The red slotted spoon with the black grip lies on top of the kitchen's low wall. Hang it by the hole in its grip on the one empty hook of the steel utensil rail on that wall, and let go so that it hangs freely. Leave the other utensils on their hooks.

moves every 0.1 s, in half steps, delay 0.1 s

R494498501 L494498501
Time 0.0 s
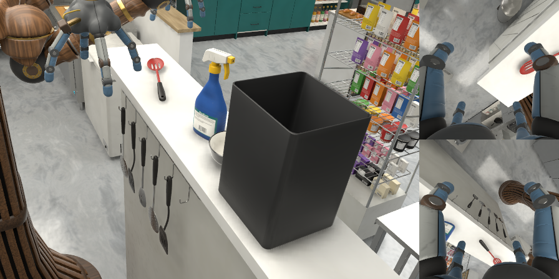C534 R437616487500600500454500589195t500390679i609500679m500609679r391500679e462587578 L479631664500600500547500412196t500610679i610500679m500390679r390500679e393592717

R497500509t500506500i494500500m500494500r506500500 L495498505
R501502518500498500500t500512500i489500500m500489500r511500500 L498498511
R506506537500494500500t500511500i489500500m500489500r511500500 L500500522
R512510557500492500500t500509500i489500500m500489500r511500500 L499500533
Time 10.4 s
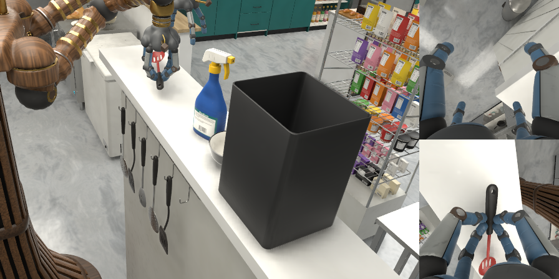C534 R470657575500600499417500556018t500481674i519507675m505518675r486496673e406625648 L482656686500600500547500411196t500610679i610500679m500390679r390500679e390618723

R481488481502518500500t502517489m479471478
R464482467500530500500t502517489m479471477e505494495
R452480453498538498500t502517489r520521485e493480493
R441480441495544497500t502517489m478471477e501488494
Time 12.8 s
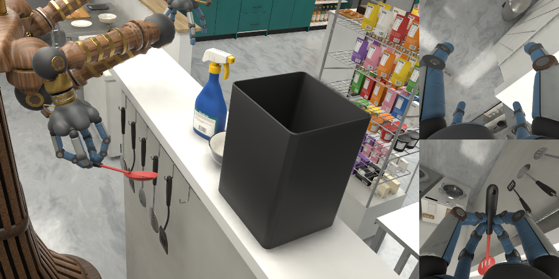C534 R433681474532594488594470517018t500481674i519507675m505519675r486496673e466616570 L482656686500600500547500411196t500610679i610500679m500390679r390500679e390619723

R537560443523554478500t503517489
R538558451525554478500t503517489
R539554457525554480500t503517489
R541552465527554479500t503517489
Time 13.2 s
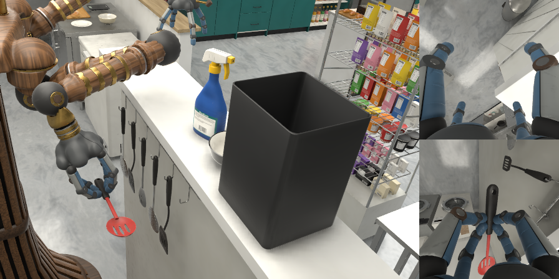C534 R443694461542590491586457471018t500481674i519507675m505519675r486496673e471623554 L483656686500600500547500411196t500610679i610500679m500390679r390500679e390619723

R544550472529554481500t503517489
R547544480532554483500t503517489
R547540488532554483500t503517489
R544534495532554483500t503517489e510522509
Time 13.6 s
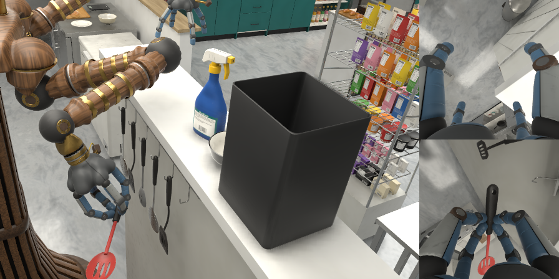C534 R454705455550586493559460430018t500481674i519507675m505519675r486496673e472626547 L482656686500600500547500411196t500610679i610500679m500390679r390500679e390619723

R541528501532554485500t503517489e519546517
R538522510535554488500t503517489m479471476e514534526
R534516519535554488500t503517489
R527506526535556490500t503517490
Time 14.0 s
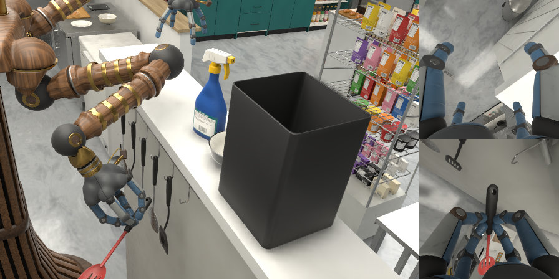C534 R464711456555583493520478404018t500481674i519507675m505519675r486496673e475632548 L483656686500600500547500412196t500610679i610500679m500390679r390500679e390618723

R521498529533554492500t503517490
R517494532530550495500t503517490i475475481e500506563
R515492530524542498500t503517490e509534565
R514496524514528500500t503517490e505528556
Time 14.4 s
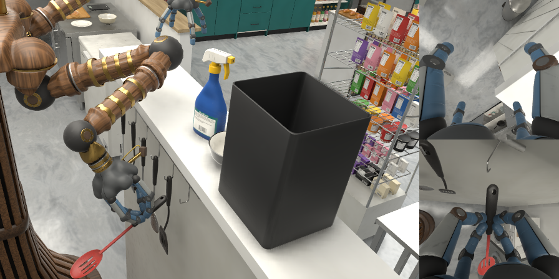C534 R469711462556582490480503402018t500481674i519507675m505519675r486496673e473629558 L482656686500600500547500412196t500610679i610500679m500390679r390500679e390618723

R511498514508516501500t503517490e501512540
R503498506504508499500t503517489e497502521
R496498501t503517489
Rt503517489
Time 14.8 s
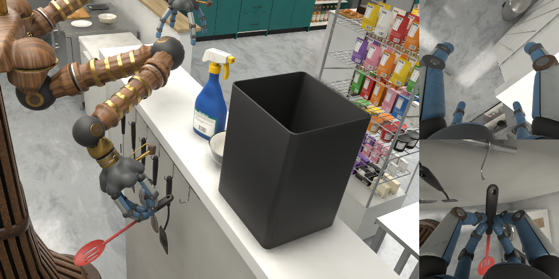C534 R472711465555583489468508406018t500481674i519507675m505518675r485496673e474632565 L483656686500600500547500411196t500610679i610500679m500390679r390500679e390619723

Rt503517490
Rt503517490
Rt503517490
R497496505t503517489
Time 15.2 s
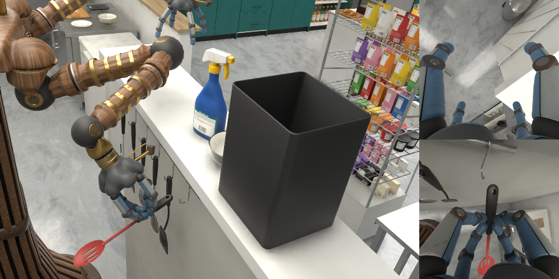C534 R472711465555583489468508405018t500481674i519507675m505519675r485496673e474632565 L482656686500600500547500412196t500610679i610500679m500390679r390500679e390619723

R497496507t503517489
Rt503517489
Rt503517490
Rt503517490
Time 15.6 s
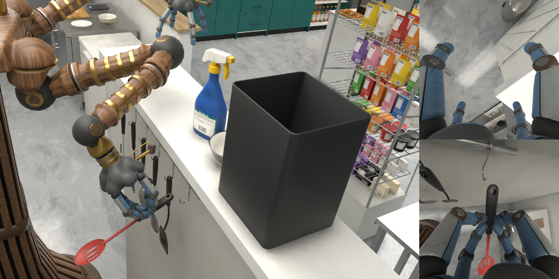C534 R472711466555583489469508405018t500481674i519507675m505519675r485496673e474631566 L483656686500600500547500412196t500610679i610500679m500390679r390500679e390619723

Rt503517490
R499498504t503517489
R510494511498498502500t504517489
R519492515496496503500t504517489
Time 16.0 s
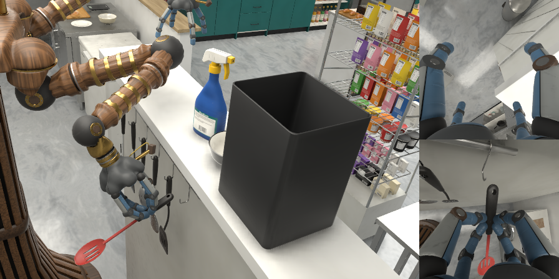C534 R472711466555583489469508405018t500481674i519507675m505519675r485496673e474631566 L482656686500600500547500411196t500610679i610500679m500390679r390500679e390619723

R519496517t504517490
R516500513t504517490
R512504508t504517490
R505508505t504517489
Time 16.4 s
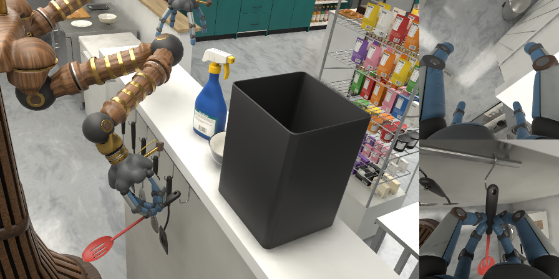C534 R477711469554583489470506405018t500481674i519507675m505519675r485496673e473632572 L483656686500600500547500412196t500610679i610500679m500390679r390500679e390619723

R501508504t504517489
R498508502t504517490
R498508502t504517490
R499508504t504517490
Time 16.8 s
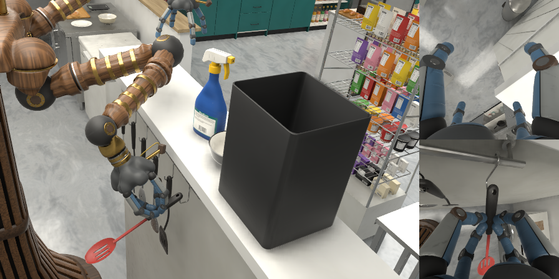C534 R479713470554583489470506405018t500481674i519507675m505519675r485496673e473633573 L482656685500600500547500411196t500610679i610500679m500390679r390500679e390618723

R499508504t504517490
R498508502t504517489
R498508502t504517489
R498508502t504517489
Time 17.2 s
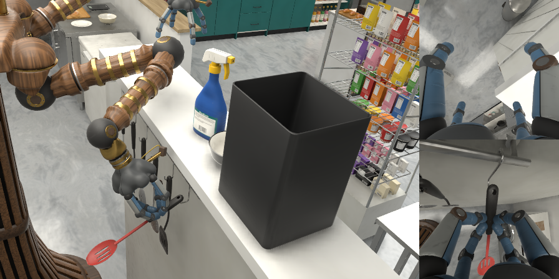C534 R479716470554583489470506405018t500481674i519507675m505519675r485496673e474635573 L482656686500600500547500412196t500610679i610500679m500390679r390500679e390619723

R498508502t504517490i475475480
R498506502t504516490e504518512
R496502503t504516490e502514512
Rt504516490
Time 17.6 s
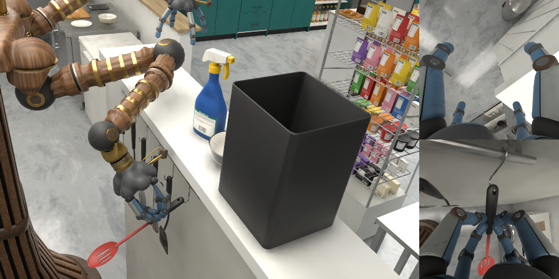C534 R480718470554583489470506405018t500481674i519507675m505519675r485496673e474637573 L482656686500600500547500411196t500610679i610500679m500390679r390500679e390618723

R496498501t504516490
Rt504516490
Rt504516490
Rt504516490
Rt504516490
R496496499t504516490
Rt504516490
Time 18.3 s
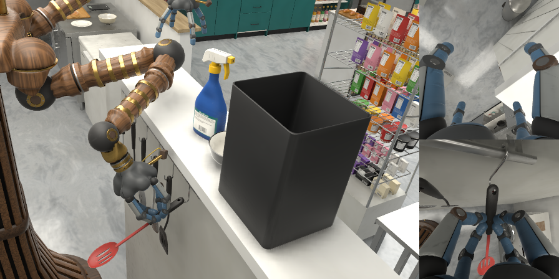C534 R480718470554583489470506405018t500481674i519507675m505518675r485496673e474637573 L482656686500600500547500411196t500610679i610500679m500390679r390500679e390619723

Rt504516490
Rt504516490
Rt504516490
R496502503502500498500t504516490
R499510504503500491500t504516490
R501516504508500485500t504516490
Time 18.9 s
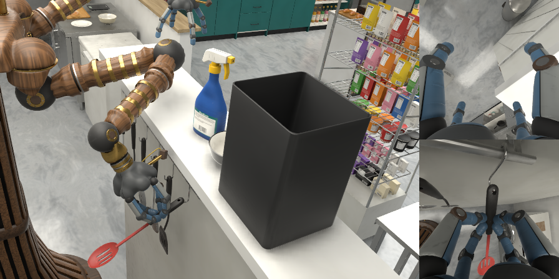C534 R480718470555583489470507405018t500481674i519507675m505518675r485496673e474637572 L482656686500600500547500412196t500610679i610500679m500390679r390500679e390619723

R501516504511500480500t505516490
R503518504512500476500t505516490m479470476
R505520505516500473500t505516490
R505520507517500469500t505516490
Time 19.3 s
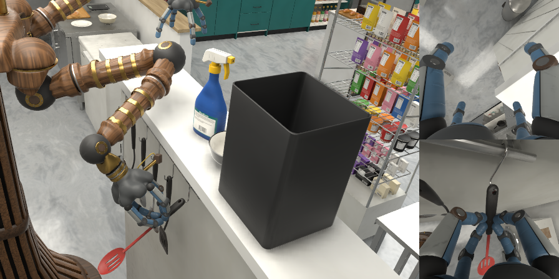C534 R482722471566575495472518406018t500481674i519507675m505518675r485496673e475636563 L482656686500600500547500412196t500610679i610500679m500390679r390500679e390619723

R508518509517500467500t505516490e505508430
R510518509517500467500t505516490e499498423
R512518510517498469500t505516490e489484413
R514516510517498467500t505516490m479471476
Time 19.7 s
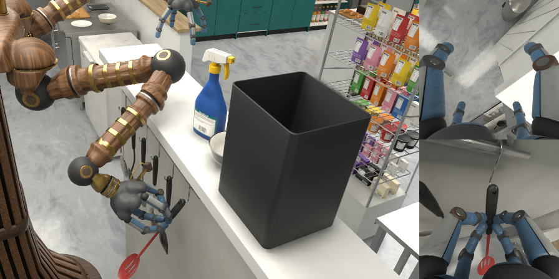C534 R485727473583556503478536409018t500481674i519507675m505518675r485496673e476635546 L482656686500600500547500412196t500610679i610500679m500390679r390500679e390618723

R514516510517500467500t505516490e491514420
R514514514519500468500t505516490e484506417
R516512513519498468500t505516490e485514421
R516510512515498471500t505516490e487522433
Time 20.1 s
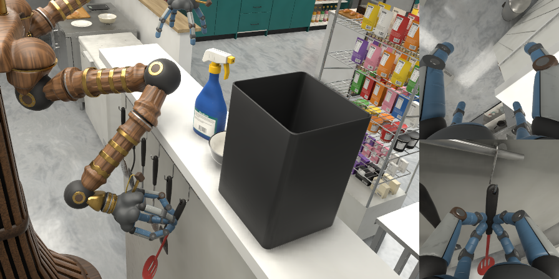C534 R490730475594533509489552415018t500481674i519507675m505519675r486496673e473636526 L482656686500600500547500411196t500610679i610500679m500390679r390500679e390619723

R512508510514500473500t505516490e478508429
R510506511511500480500t505516490e472496432
R507502507508498487500t505516490e475494445
R503500506505498491500t505516490e484496466
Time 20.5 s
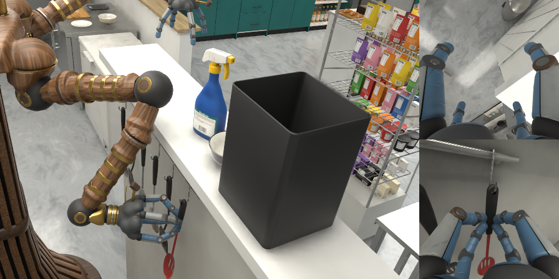C534 R494732477599513511501561421018t500481674i519507675m505519675r486496673e468638510 L483656686500600500547500411196t500610679i610500679m500390679r390500679e390619723

Rt505516490
Rt505516490
Rt505516490
Rt505516490
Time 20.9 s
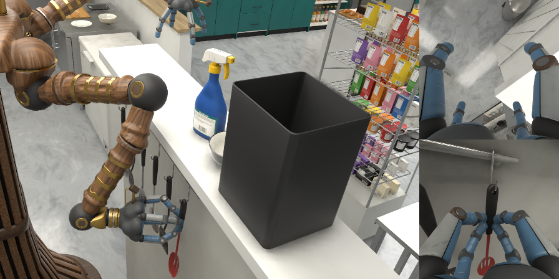C534 R495732478599509512504563422018t500481674i519507675m505519675r486496673e466637505 L482656686500600500547500412196t500610679i610500679m500390679r390500679e390619723

Rt505516490
Rt503512493i480485486m488476483r516511490
Rt501503498i494496497m496493496r504504498
Rt500499500i501500500m500501500r499500500
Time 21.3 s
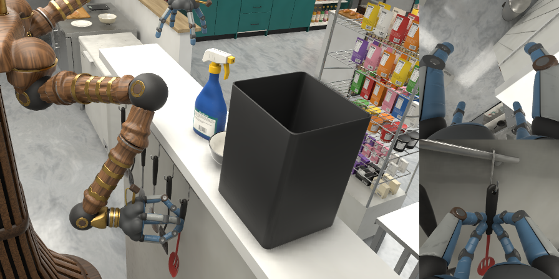C534 R495732478599509512504563422018t500481674i519507675m505518675r486496673e466637505 L482656686500600500547500412196t500610679i610500679m500390679r390500679e390619723

Rt500499500i502500500m500502500
Rt500498500i502499500m500502500r498501500
Rt500498500i503499500m499502500r497501500
Rt500492501i508497501m498509501r489502502
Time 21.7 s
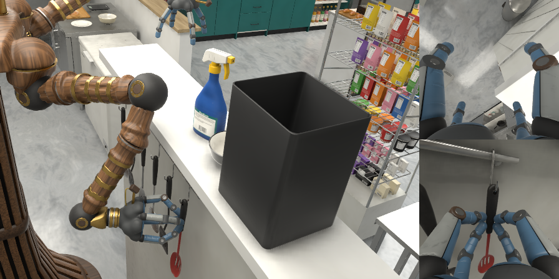C534 R495732478599509512504563422022t500479675i521508675m505521675r484495673e466637505 L482656686500600500547500412196t500610679i610500679m500390679r390500679e390619723

Rt500487503i513495503m497513503r484503504
Ri512495503m497513503r485503504
Rt500493502i508496502m497509502r489502503
Rt500495501i506497501m498506501r492501502
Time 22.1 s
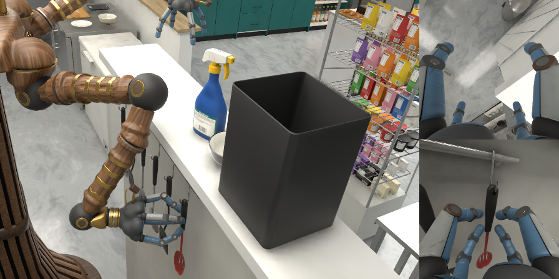C534 R495732478599509512504563422045t500467677i532503677m502532677r470498676e466637505 L482656686500600500547500412196t500610679i610500679m500390679r390500679e390619723

R490496500t500491501i510498501m499509501r489501502
R482496499498500502500t500489501i512499501m499511501r488501501
R471496499497500507500
R463494496495500509500
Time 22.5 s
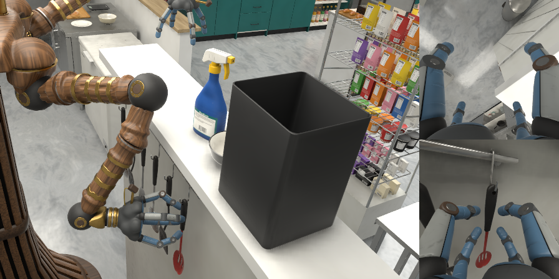C534 R494732478599510512503563422064t500457679i542500678m500541679r458500679e465637505 L482656686500600500547500412196t500610679i610500679m500390679r390500679e390619723

R452492492494500511500
R443494487494500513500r499500500
R436494482492498513500
R432494479492498513500
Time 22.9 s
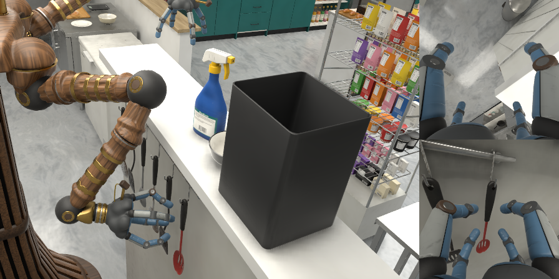C534 R484731476598519511497559420074t500453679i547501679m500546679r454500679e464635504 L482656686500600500547500412196t500610679i610500679m500390679r390500679e390619723

R436494478492500513500
R444494479494500511500
R455496483495500509500
R464498488497500507500
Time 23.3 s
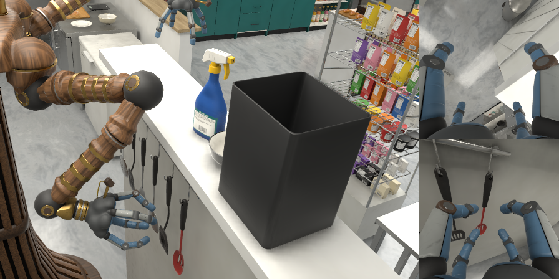C534 R470731471595529510492554416074t500453679i547501679m500547679r453500679e463634501 L482656686500600500547500411196t500610679i610500679m500390679r390500679e390619723

R474498492497500505500
R483498495
hold
hold
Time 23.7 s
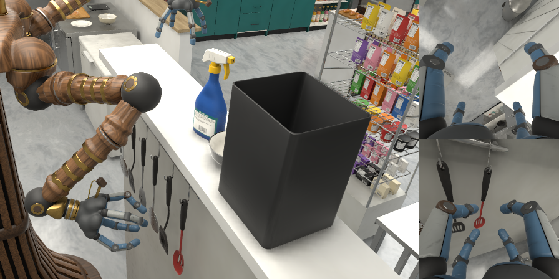C534 R465731469594533509490552415074t500453679i547501679m500547679r453500679e462635499 L482656686500600500547500411196t500610679i610500679m500390679r390500679e390619723

R496496501
hold
hold
hold
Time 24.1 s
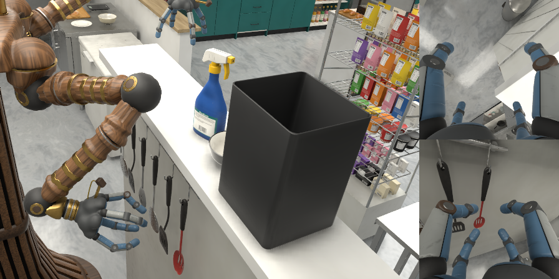C534 R465730469594533509490552415074t500453679i547501679m500547679r453500679e462635499 L482656686500600500547500411196t500610679i610500679m500390679r390500679e390619723

hold
hold
hold
hold
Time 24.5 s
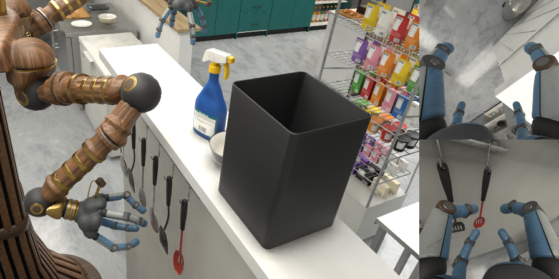C534 R465730469594533509490552415074t500453679i547501679m500547679r453500679e462635499 L482656686500600500547500411196t500610679i610500679m500390679r390500679e390619723

hold
hold
hold
hold
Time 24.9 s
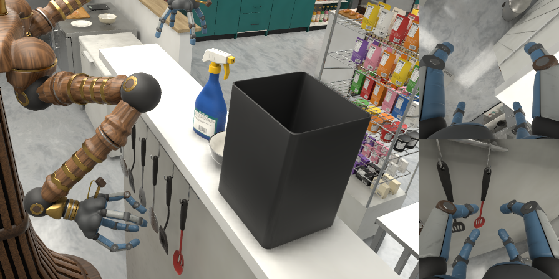C534 R465730469594533509490552415074t500453679i547501679m500547679r453500679e462635499 L482656686500600500547500411196t500610679i610500679m500390679r390500679e390619723

done
